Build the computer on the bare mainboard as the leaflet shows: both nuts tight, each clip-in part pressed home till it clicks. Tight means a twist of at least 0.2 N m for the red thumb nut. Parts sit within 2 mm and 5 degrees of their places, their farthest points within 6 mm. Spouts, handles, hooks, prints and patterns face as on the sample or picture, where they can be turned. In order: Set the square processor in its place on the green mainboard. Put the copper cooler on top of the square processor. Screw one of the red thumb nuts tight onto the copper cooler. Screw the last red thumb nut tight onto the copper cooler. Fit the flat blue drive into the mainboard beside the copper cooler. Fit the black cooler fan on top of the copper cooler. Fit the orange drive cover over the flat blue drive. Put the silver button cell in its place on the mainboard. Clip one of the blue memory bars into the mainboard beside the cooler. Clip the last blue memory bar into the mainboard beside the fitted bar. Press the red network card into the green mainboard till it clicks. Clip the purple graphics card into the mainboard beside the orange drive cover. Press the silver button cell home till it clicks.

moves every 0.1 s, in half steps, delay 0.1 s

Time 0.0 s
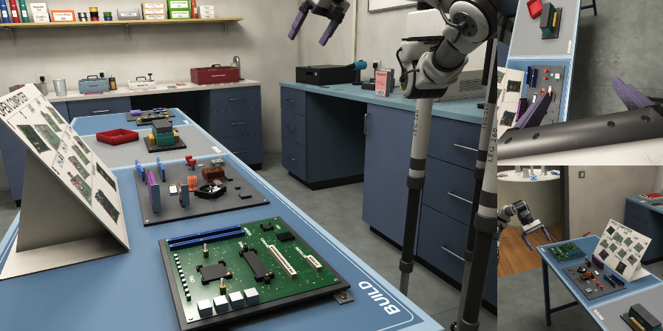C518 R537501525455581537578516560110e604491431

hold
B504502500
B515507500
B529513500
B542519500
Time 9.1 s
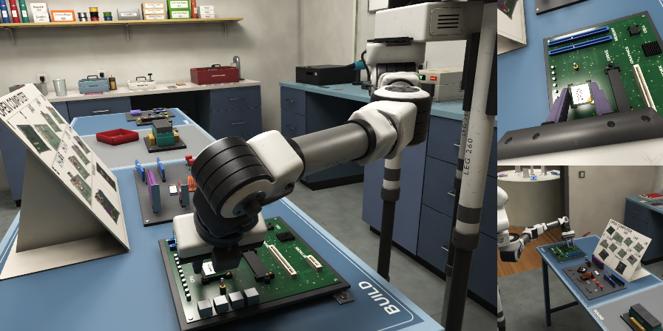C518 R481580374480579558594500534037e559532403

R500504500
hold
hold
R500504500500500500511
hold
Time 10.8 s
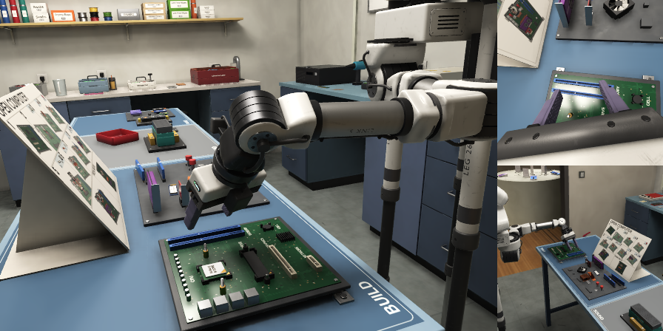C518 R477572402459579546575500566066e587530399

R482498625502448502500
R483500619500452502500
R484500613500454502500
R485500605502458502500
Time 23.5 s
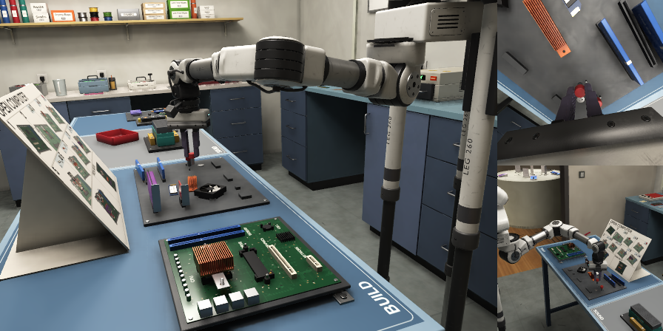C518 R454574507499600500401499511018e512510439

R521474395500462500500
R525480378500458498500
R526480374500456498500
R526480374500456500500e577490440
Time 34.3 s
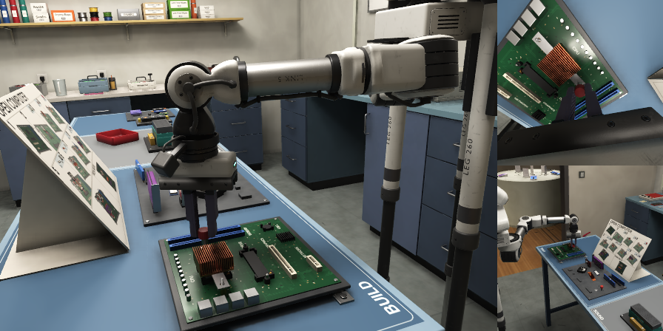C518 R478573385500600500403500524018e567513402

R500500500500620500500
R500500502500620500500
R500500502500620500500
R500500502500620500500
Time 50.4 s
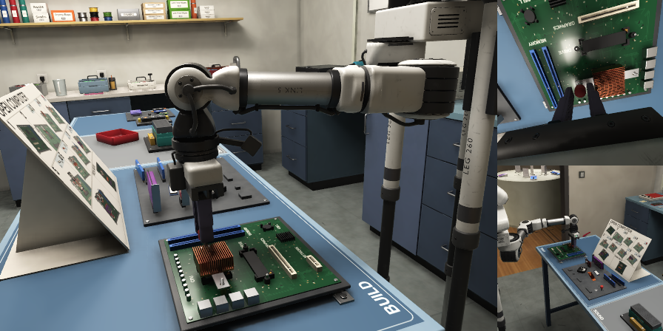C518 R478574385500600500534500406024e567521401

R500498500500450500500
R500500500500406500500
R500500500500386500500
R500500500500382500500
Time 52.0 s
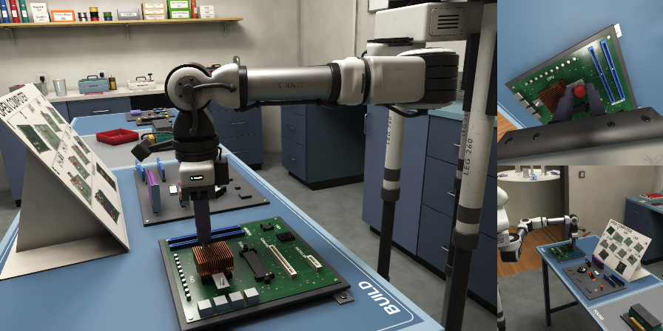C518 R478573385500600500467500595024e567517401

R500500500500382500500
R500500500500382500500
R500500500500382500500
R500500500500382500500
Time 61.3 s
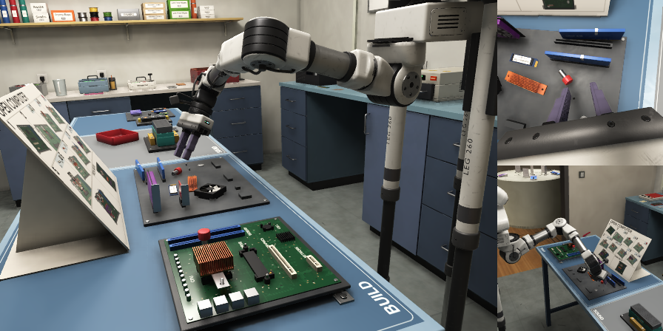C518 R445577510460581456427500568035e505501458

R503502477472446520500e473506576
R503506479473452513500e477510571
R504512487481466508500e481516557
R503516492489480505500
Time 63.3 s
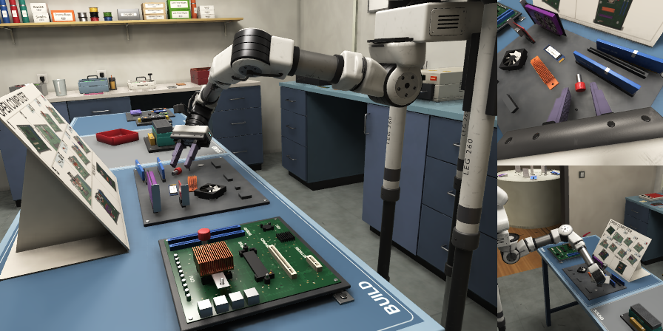C518 R444581504473564429407500536035e499506473

R494512483
R497510488
R497506494500500500465
hold
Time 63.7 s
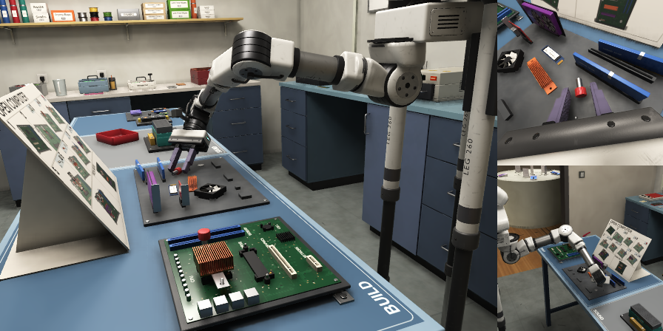C518 R443584501473564428407500536035e499507471

R500502500
hold
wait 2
R500498500
R500488500502500500500
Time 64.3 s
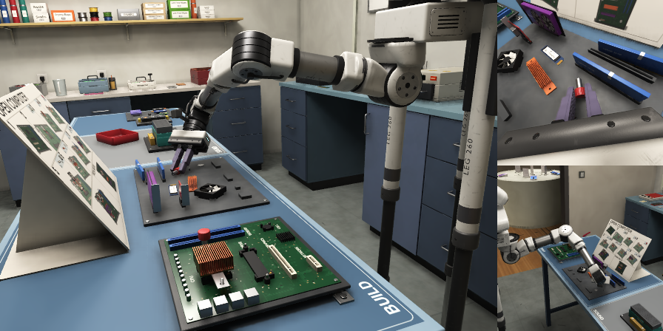C518 R443584501472564428407500536017e499507471

R502476500504498499500
R506466499511498495500
R510464501523496491500
R516478502541494487500
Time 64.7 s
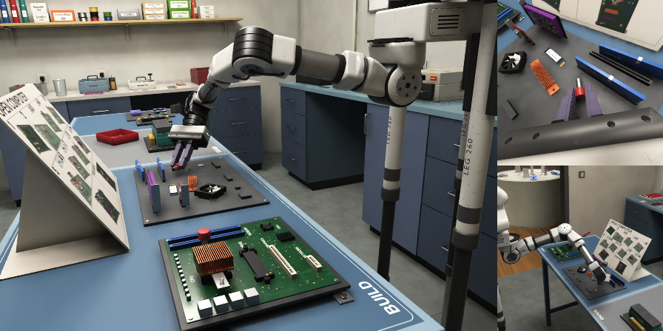C518 R444580501474568431406500535017e501504469

R521496503552490483500
R523502505558490483500
R523502507560490482500
R523500507560490482500
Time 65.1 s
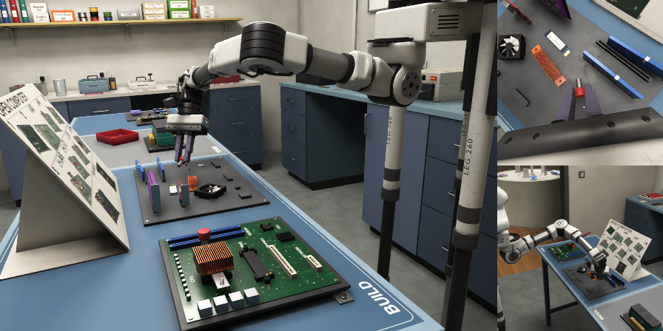C518 R448577502487590458404500529017e506504454

R523500507559490484500
R523500509559492486500
R521498509561492488500
R521498509561490488500
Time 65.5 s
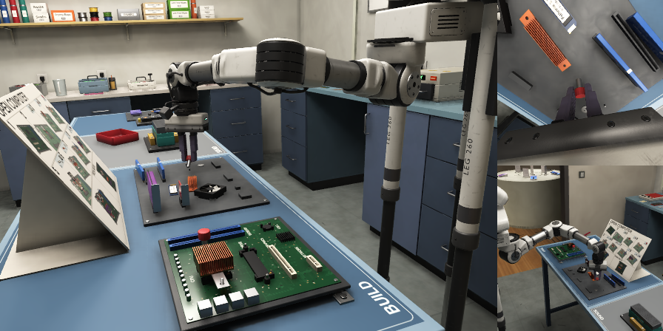C518 R453577504500600500403500523017e514513436

R521496507561490488500
R519498508559490490500
R519500506557492491500
R515508506544494494500
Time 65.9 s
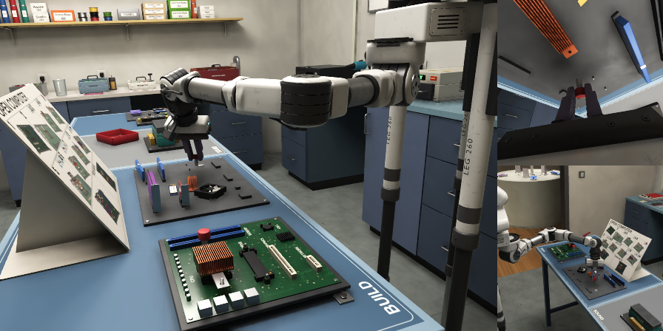C518 R458576505507589544401500515017e524529423

R508514503526496497500
R504510503512498498500
hold
R500502500
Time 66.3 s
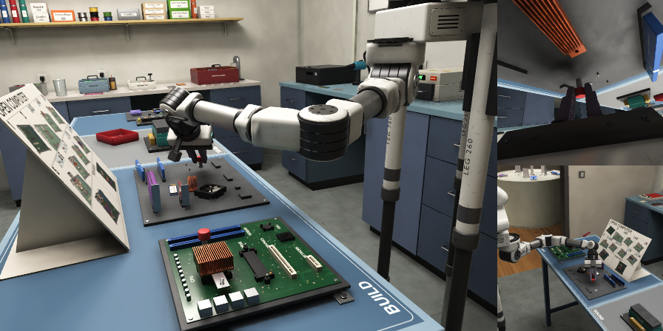C518 R460578506508576564401500512017e531542419

hold
hold
hold
R500506500
R500512498
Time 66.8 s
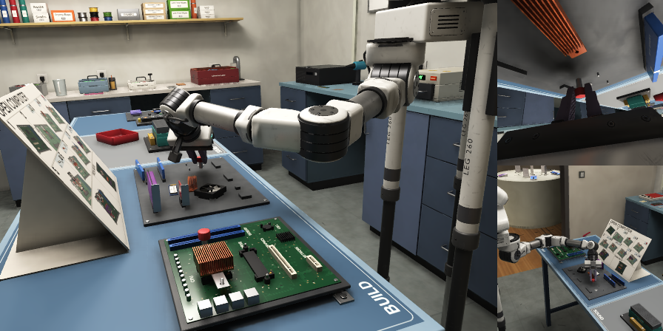C518 R460578506508577564401500512017e530542419

R500514498498500500500
R500512498
R500508500e500510502
R500506500498500500516
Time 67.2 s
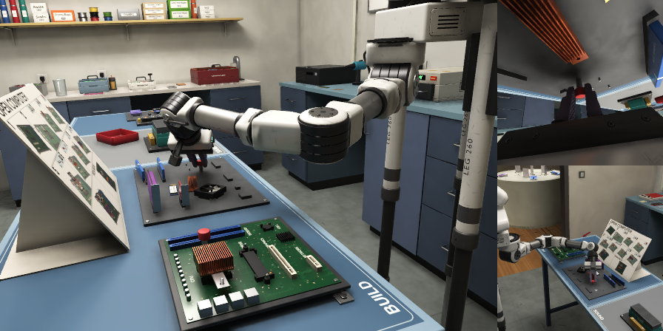C518 R460581506508577563401500512017e531542419

hold
hold
hold
hold
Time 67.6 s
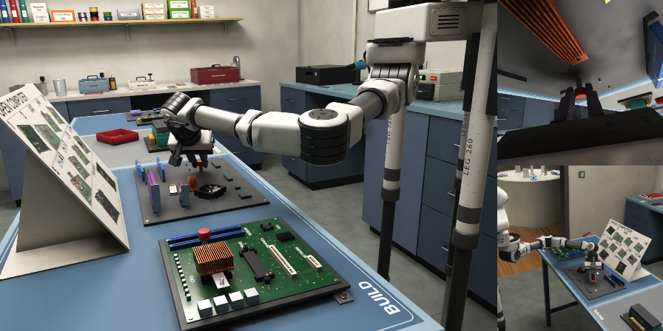C518 R460581506507578563401500512028e531543419

hold
hold
R500498500492500501500
R500498500480500503500
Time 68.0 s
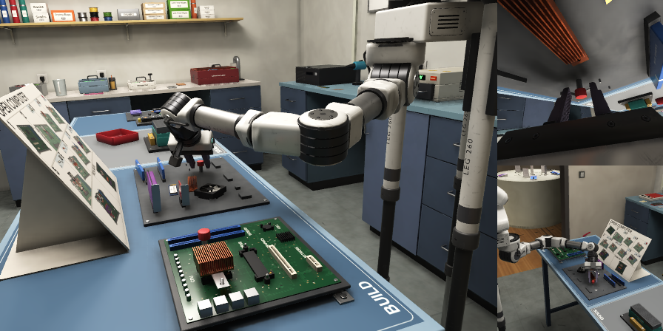C518 R460581506507578562401500512033e531543419

R500496500464500503500
R500496500452500504500
R500496500442500505500
R500496500438500508500
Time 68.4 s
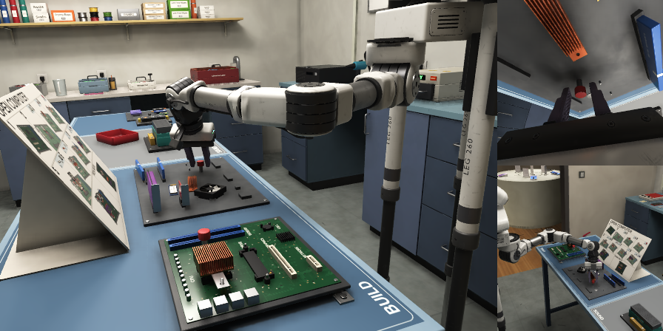C518 R460581506504595531401501512033e523525424

R500496500444500507500
R500498500458500505500
R500498500476500503500
hold
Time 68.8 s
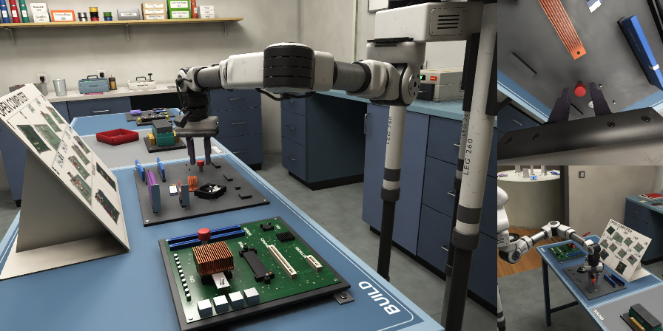C518 R460580506500600502401500512033e516513433

R500500500
hold
hold
R500502500500500498500
R500502498500500498467
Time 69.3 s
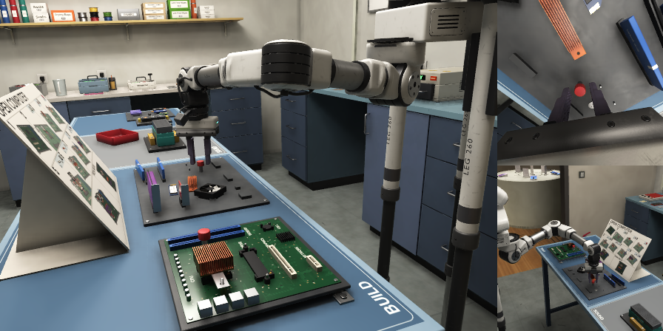C518 R460580506500600500401500512033e515512434

hold
hold
hold
hold
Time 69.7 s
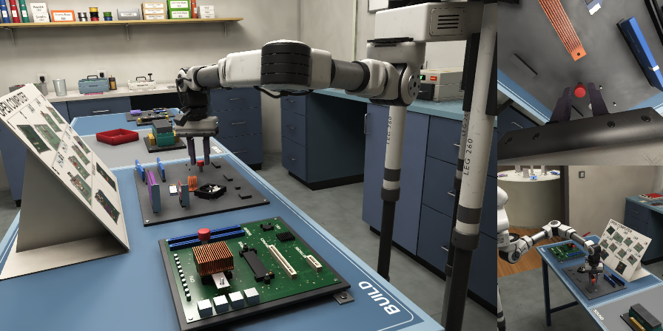C518 R460580505501600500401501512022e515512435

hold
R500498500
R500488500
R502474498
R504462483500494500500
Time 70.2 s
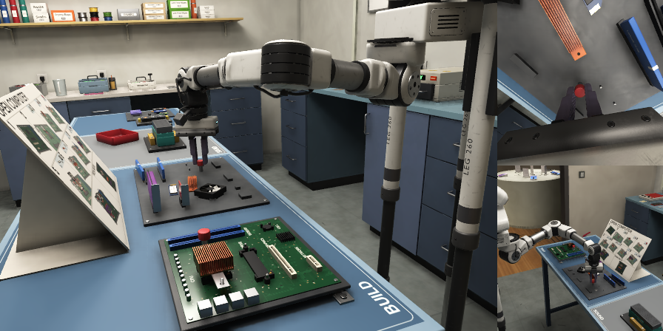C518 R460579505501600500401501512018e515512435

R507460463500486500500
R513468430500474500500e545488454
R519480399500464500500
R521488382500460500500
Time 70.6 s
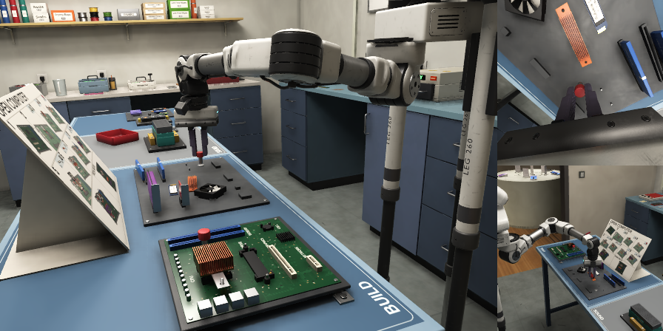C518 R461572497500600500400500501018e521508429

R523488378500458498500
R525488378500456498500
R525490378500456500500
R525490378500458500500
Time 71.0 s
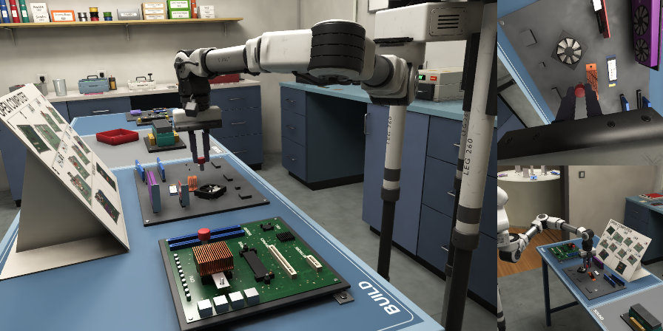C518 R466569471501600500405501470018e538505416

R525488378498458500500e570496467
R523488378498456498500
R523488378500456498500
R525488378500456500500
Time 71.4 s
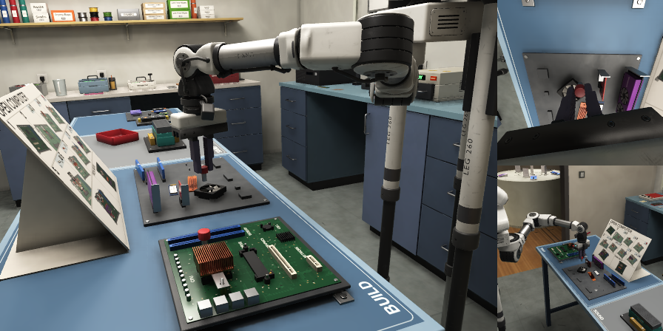C518 R471567445500600500419501441018e554504408

R525490378498456500500
R525490378498458500500
R525488378500458500500
R525488378500456500500
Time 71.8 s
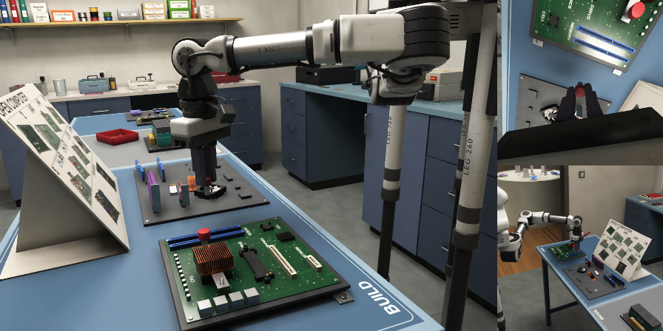C518 R476564418500600500443501418018e565503405

R523490380498456500500e519508494
R525494378498456500500
R525498380500458500500
R523504380500458500500
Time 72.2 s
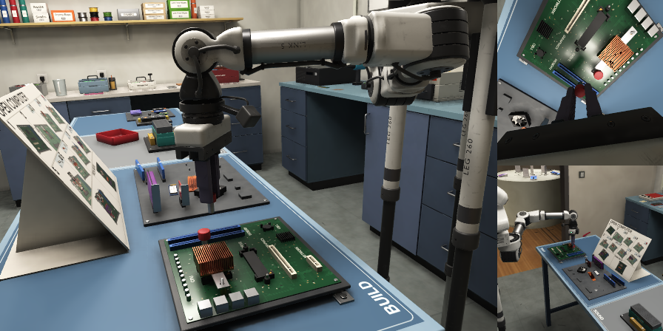C518 R481562392500600501473501404018e570504403

R522510386498460500500
R520520405498466498500
R515526426498474498500
R508530455498484500500
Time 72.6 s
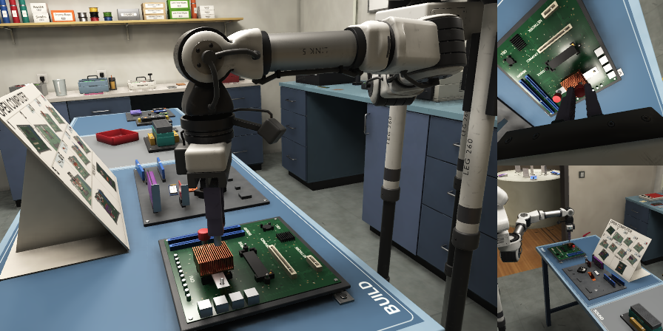C518 R486565365501600501504501400018e567508403

R503528479498492500500
R501518494
hold
R498502500
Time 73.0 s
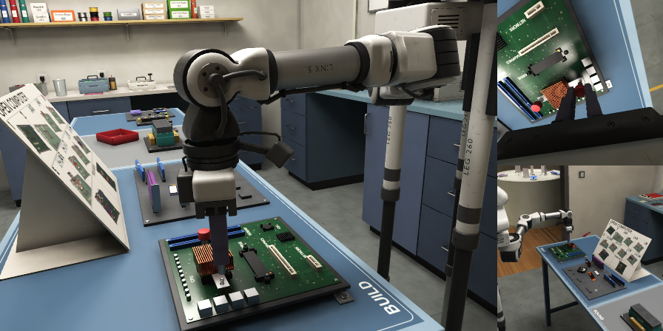C518 R487569361501600500510500401018e567510402

hold
hold
R498504500500496500500
R498508502500494500500
R500510502500494500500
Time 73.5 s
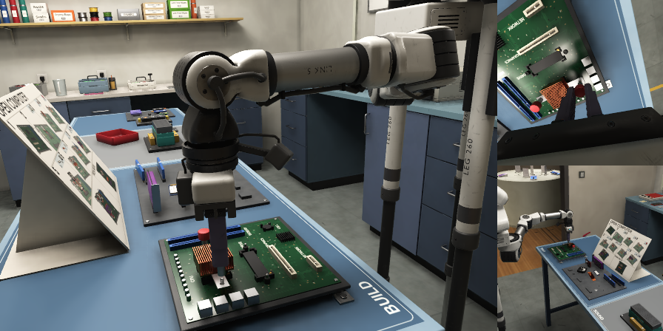C518 R486570361500600500511500401018e566511402

R502510500500492500500
R502512498500492500500
R500514500500502500500
R500514500500546500500
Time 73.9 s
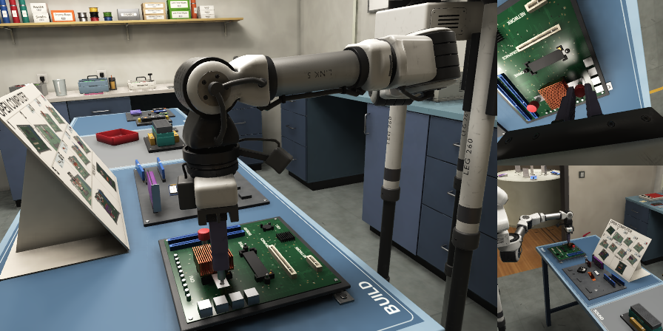C518 R486571361500600500517500401018e567511402

R498506500500594500500
R498504500500616500500
R498504502500620500500
R498504502500622500500
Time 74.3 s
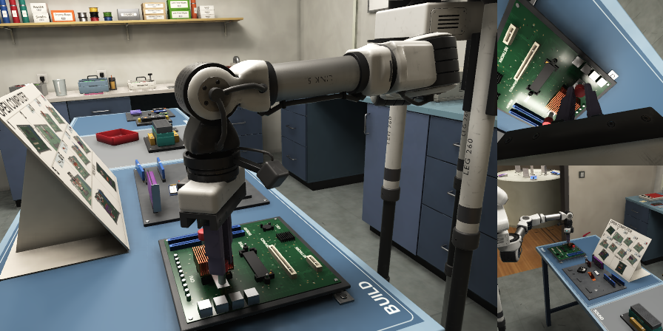C518 R486573361500600500462500408018e567513402

R498504502500622500500
R498504502500622500500
R498504502502622500500
R498506502502622500500
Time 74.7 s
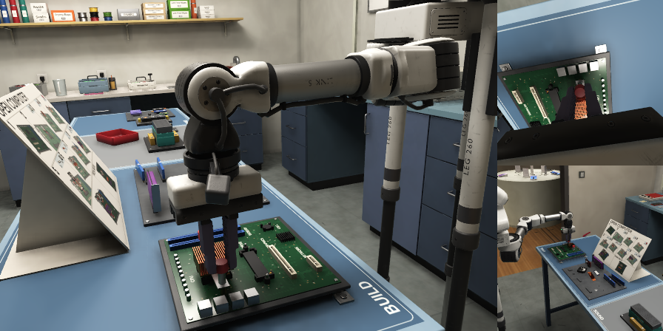C518 R486573361500600499401500483018e567515402

R498506502500622500500
R498506502500622500500
R498506502502622500500
R500506502502622500500
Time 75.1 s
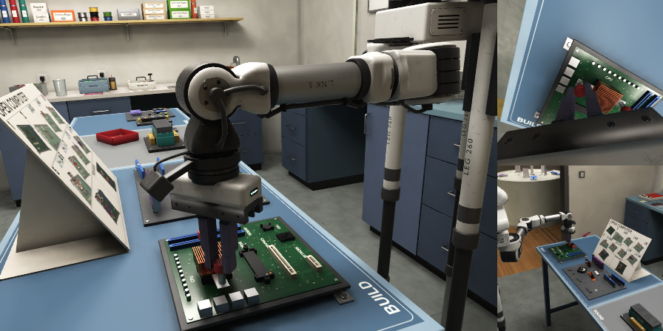C518 R486573361500600499418500558018e567516401

R500506502500622500500
R500506502500622498500
R500506502500622498500
R500506502500622498500
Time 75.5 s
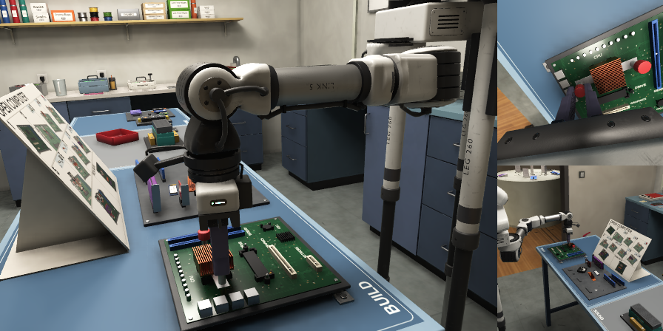C518 R486573361500600500495500600018e568517401

R500506502500622498500
R500506502500622500500
R500506502500622500500
R500506502500622500500
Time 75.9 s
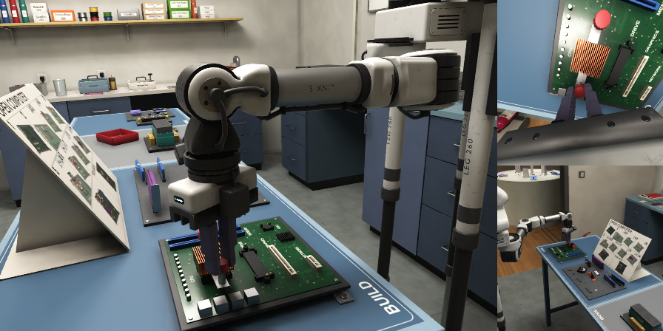C518 R486573361500600500575500566018e568518401

R500506502500622500500
R500506502500622500500
R500506502500622500500
R500506502500622500500
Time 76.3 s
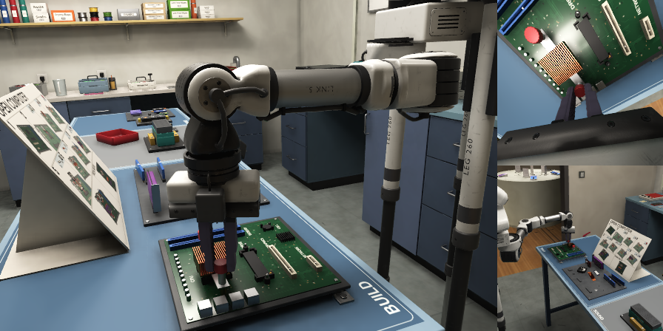C518 R486573361500600500599500483018e567519401

R500506502500614500500
R500506502500572500500
R500506502500528500500
hold
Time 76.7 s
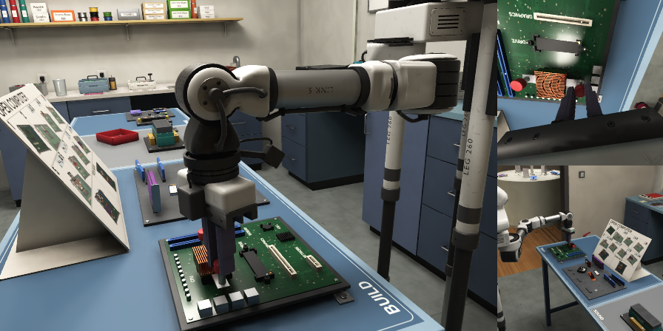C518 R486573361500600500561500421018e567520401

hold
R500506502500500500510
R500506502500500500506
hold
hold
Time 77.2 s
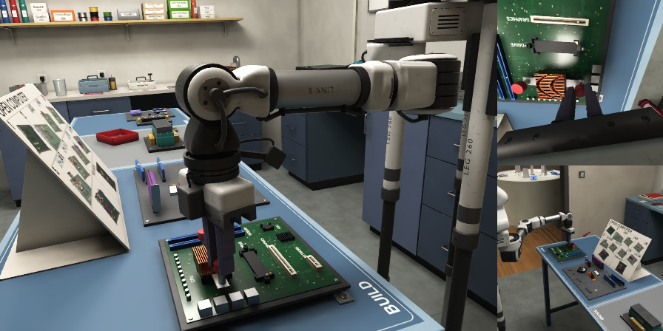C518 R486573361500600500559500419022e567520401

R500502500500492500500
R500498500500450500500
R500498500500406500500
R500498500500384500500
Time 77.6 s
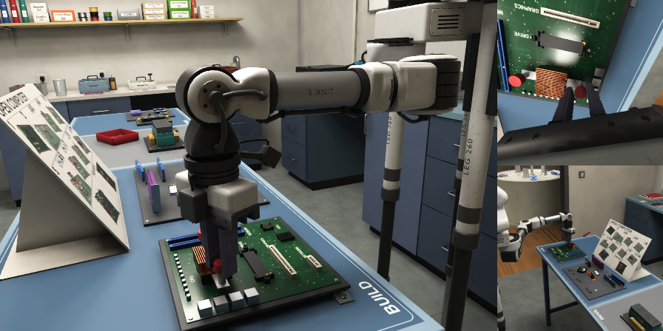C518 R486573361500600500577500436024e567520401

R500500500500380500500
R500500498498380500500
R500500498498380500500e502502500
R500498500500380500500
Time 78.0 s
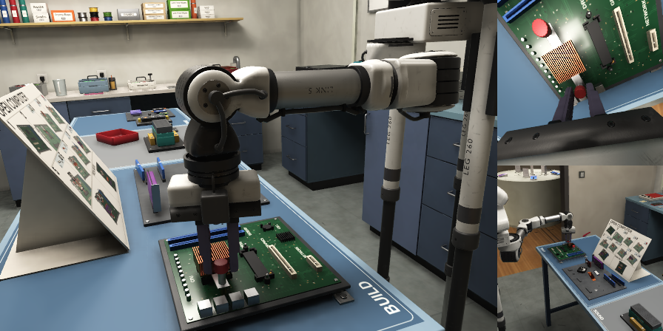C518 R486573361500600499598500520024e568519401

R500500500500380500500
R500500500500380500500
R500500500500380500500
R500498500500380500500
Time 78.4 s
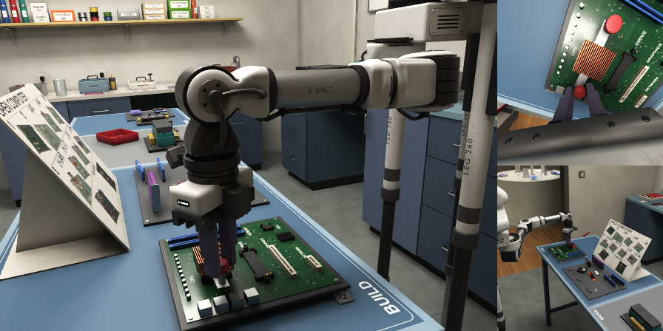C518 R486573361500600500546500589024e567519401

R500498500500380500500
R500500500500380500500
R500500500498380500500
R500500502498378500500
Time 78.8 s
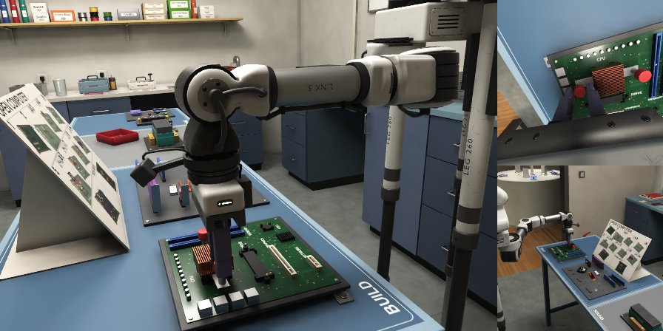C518 R486573361500600500459500591024e567517401

R500500502500378500500
R500500500500380500500
R500498498500380500500
R500498500500380500500
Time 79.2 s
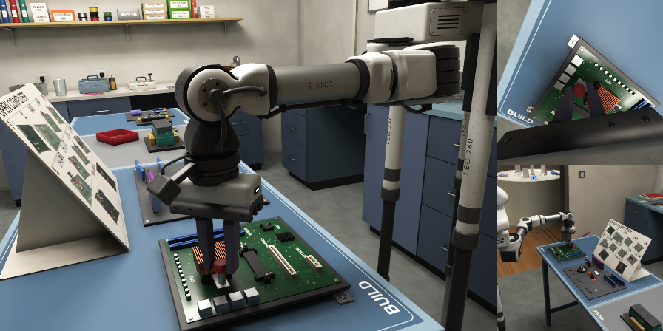C518 R486573361500600500401500513024e567515401

R498500500500380500500
R498500500498380500500
R500500500498380500500
R500498500500380500500
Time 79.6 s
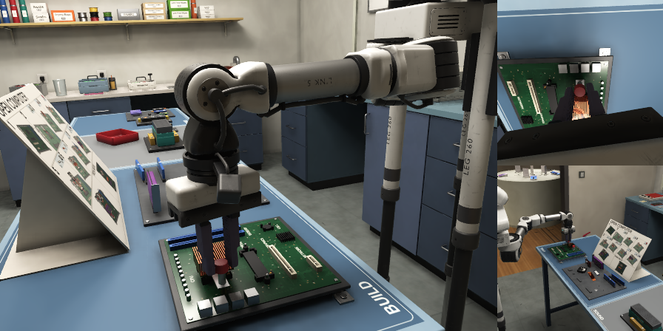C518 R486573361500600499421500439024e567514402

R500498500500380500500e500496502
R500500500500380500500
R500502500500388500477
R500500500500430500500
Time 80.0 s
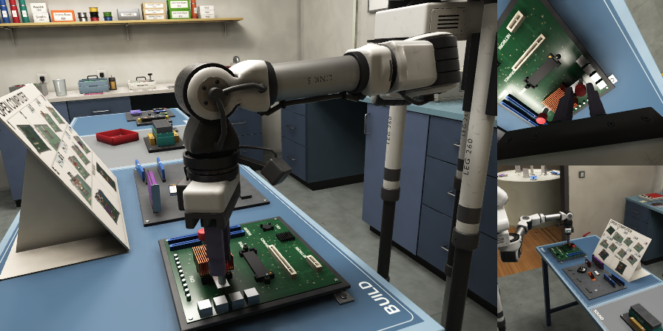C518 R486573361500600499497499400024e567513402

R500500500500474500500
R500500500
hold
hold
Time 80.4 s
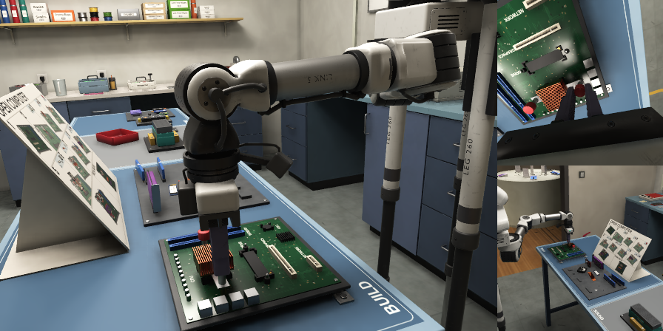C518 R486573361500600499519499402018e567512402

R500500502500510500500
R500500502500550500500
R500500502502596500500
R500500502502618500500
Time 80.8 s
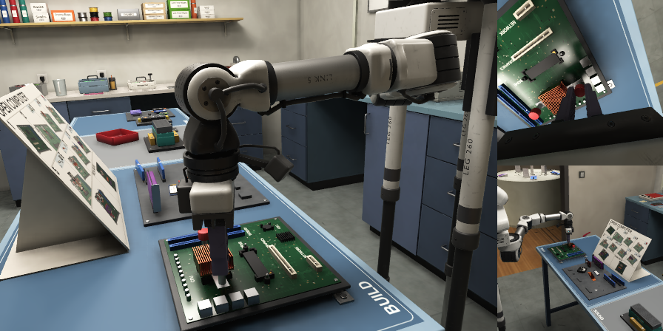C518 R486573361500600499494499400018e567512402

R500500502502620500500
R500500502502620500500
R500500502502620500500
R500500502502620500500
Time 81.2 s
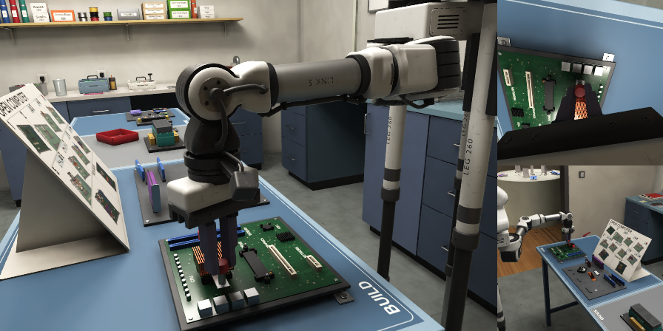C518 R486573361500600499418499443018e567514402

R500500502502620498500
R500500502500620498500
R500500502500620498500
R500500502500622498500
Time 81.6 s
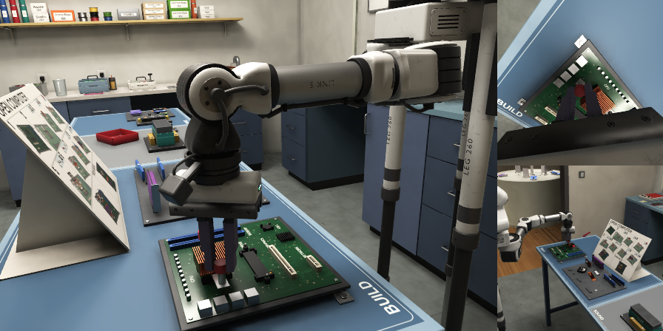C518 R486573361499600500404500528018e568515401

R500500502500622498500
R500500502500620498500
R498500502500620498500
R498500502500620498500
